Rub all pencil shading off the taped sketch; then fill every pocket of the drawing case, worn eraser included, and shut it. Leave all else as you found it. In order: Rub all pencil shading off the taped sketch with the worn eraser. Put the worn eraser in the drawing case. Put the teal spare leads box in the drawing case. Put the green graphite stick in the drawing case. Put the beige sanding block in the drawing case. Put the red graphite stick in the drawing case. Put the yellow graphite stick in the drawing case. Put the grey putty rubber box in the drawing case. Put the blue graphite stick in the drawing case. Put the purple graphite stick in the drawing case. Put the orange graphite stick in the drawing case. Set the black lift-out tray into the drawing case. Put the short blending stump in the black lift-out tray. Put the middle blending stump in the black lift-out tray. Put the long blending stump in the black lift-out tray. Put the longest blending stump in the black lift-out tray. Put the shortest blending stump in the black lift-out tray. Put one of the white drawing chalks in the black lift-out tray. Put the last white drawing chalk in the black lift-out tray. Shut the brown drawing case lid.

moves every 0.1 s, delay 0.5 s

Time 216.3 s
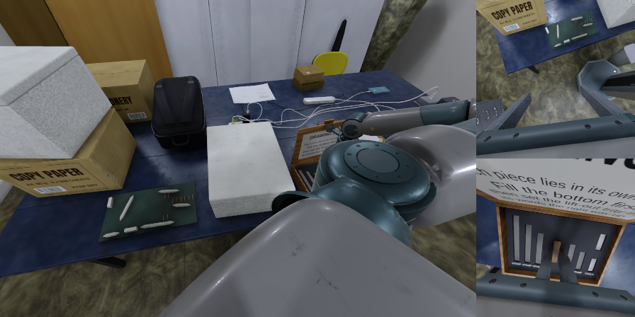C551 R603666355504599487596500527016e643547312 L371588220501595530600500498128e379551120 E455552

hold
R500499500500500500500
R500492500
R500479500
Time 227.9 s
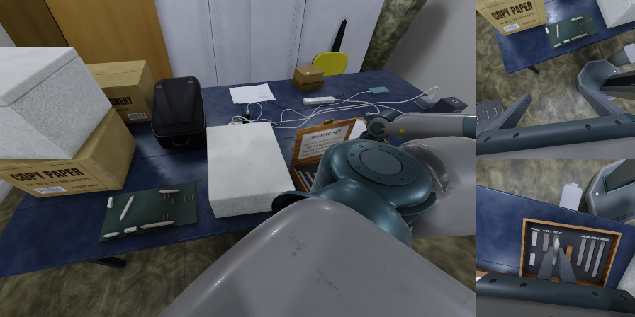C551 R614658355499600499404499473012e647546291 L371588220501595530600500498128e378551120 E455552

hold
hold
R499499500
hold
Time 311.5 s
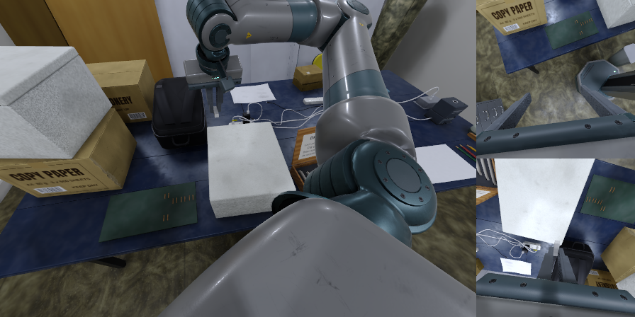C551 R488586371490593535403499475012e572537380 L371588219501595530600500498128e379552119 E455552

R597510511e567538419
R596518508e557539415
R593526505e547538413
R591535502500499499500e538536411
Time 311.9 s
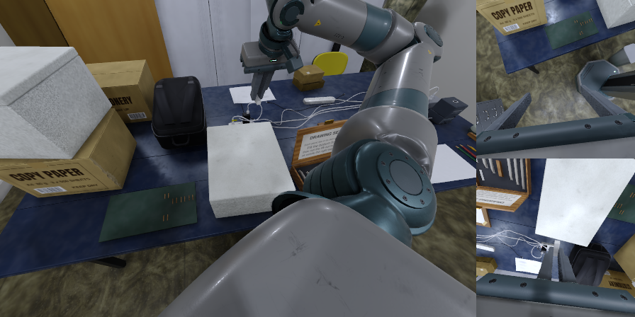C551 R521581379490593535403499474012e607546363 L371588220501595530600500498128e379552119 E455552

R587542499e528535414
R583550495e520534416
R578557492e511533423
R572564489e504533429
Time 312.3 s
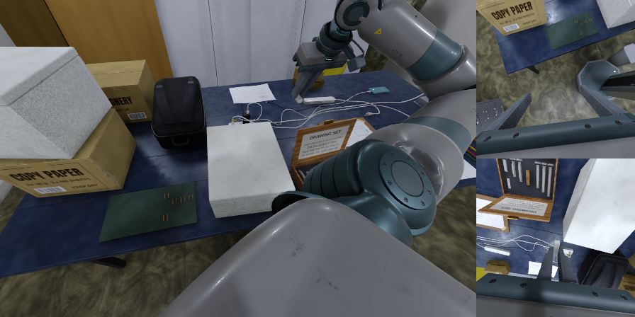C551 R555584384490593535403499474012e633559334 L371588220501595530600500498128e379552120 E455552

R566569487e498533436
R559574485e494532442
R553578485e490533449
R544580485501500500500e494513457
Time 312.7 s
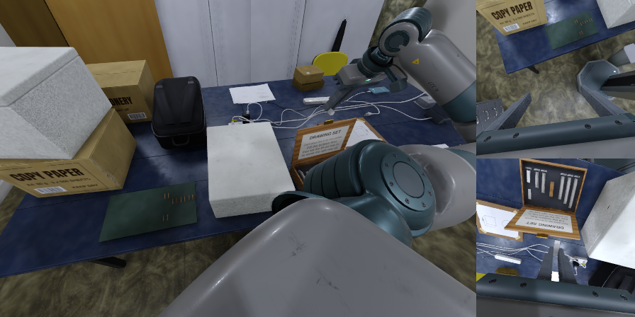C551 R586598384490593534404499473012e643572303 L371588220501595530600500498128e378552120 E455552

R536579487e502487468
R526567491e508470485
R516552495e509469499
R507531499e506480504
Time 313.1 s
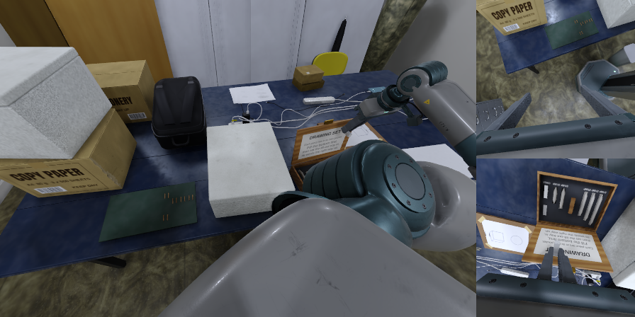C551 R610622380490593534404499473012e643583280 L371588220501595530600500498128e378552120 E455552

Re503489504
R500503500
hold
hold
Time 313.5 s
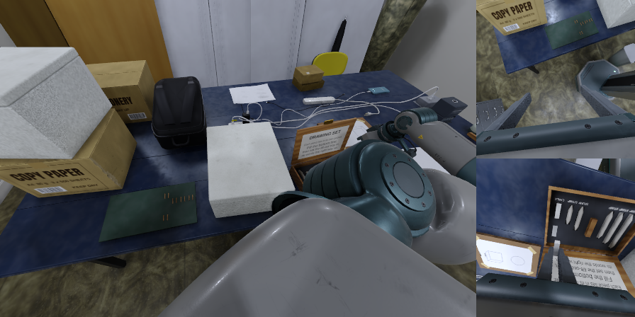C551 R624650375489593535404499473012e643583268 L371588220501595530600500498128e378552120 E455552

hold
hold
hold
hold
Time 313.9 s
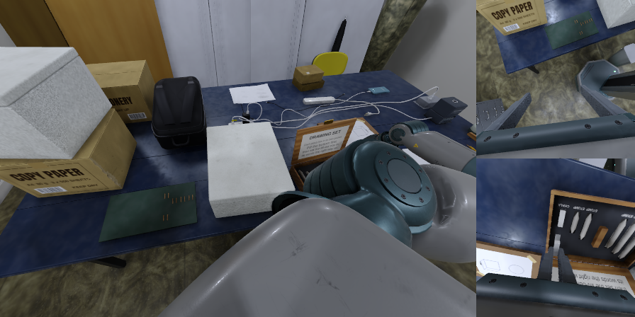C551 R626658374490593535404499473012e644578269 L371588220501595530600500498128e378552120 E455552

R499500500
hold
R499500500
hold
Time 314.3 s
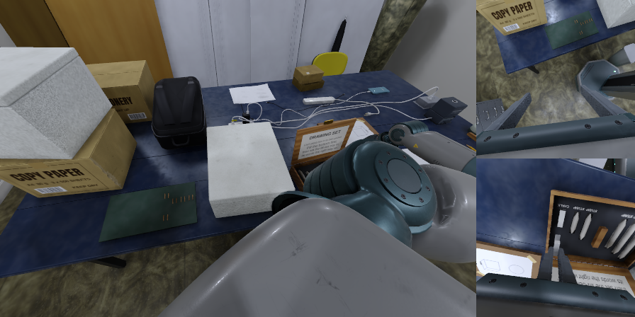C551 R626658374490593535404500473012e644578269 L371588220501595530600500498128e378552120 E455552

hold
hold
hold
hold
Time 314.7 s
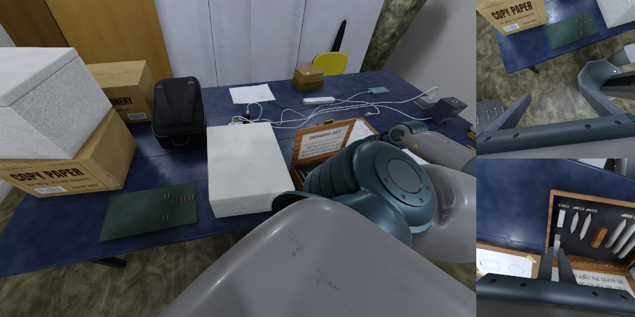C551 R626658374490593535404500473012e644578269 L371588220501595530600500498128e378552120 E455552

R500507501500501500500e502494505
R499514501e503490509
R499517501e504487510
R500516501500501499500e503490510
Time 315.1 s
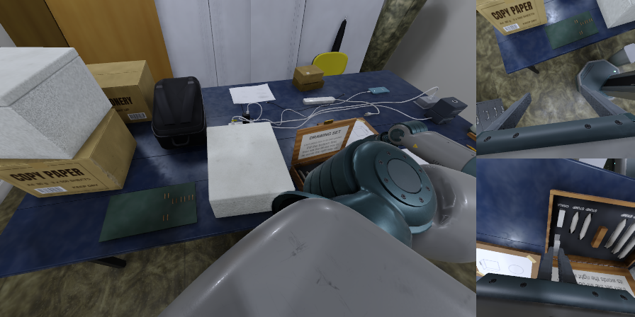C551 R626658374490593535404500473012e644578269 L371588220501595530600500498128e378552120 E455552

R501514500e502492509
R501512500e501495507
R500507500500500500500e501496505
hold
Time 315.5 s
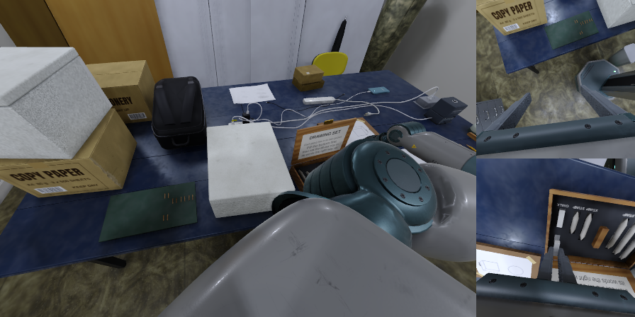C551 R626660375490593535404499474012e645576270 L371588220501595530600500498128e378552120 E455552

hold
hold
hold
R500500499500500500506
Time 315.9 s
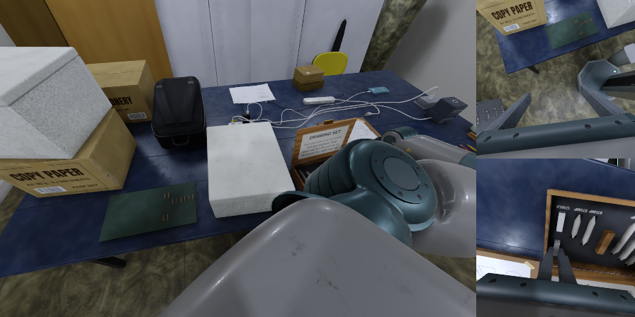C551 R626666375491593535403500475012e646573273 L371588220501595530600500498128e378552120 E455552

hold
R501498500
R501491500e503484502
R500482499500498500500e505470505
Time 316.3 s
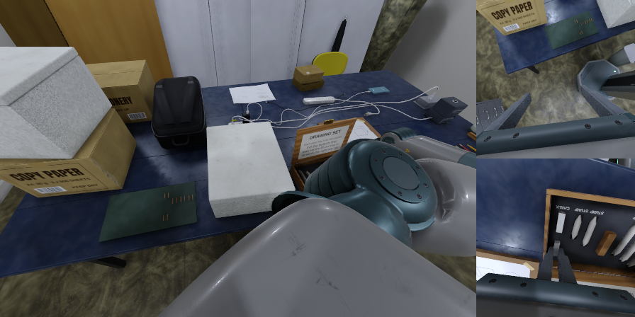C551 R626666375491593535403500474012e646572274 L371588220501595530600500498128e378552120 E455552

R496473495499486500500e506452511
R491467492498472499500e505447512
R486461489497460498500e502455511 Le501498501
R482459488497453498540e501470508 Le500499500
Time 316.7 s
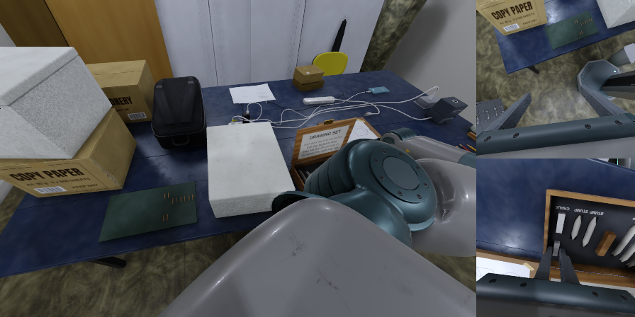C551 R626666375491593535403500474018e646572274 L371588220501595530600500498128e378552120 E455552

R478458488497450498500e500480509 Le500499500
R477461488497449498500e500485512
R477462490498449497500e498487518 Le501499501
R478463491498449497500e499487520
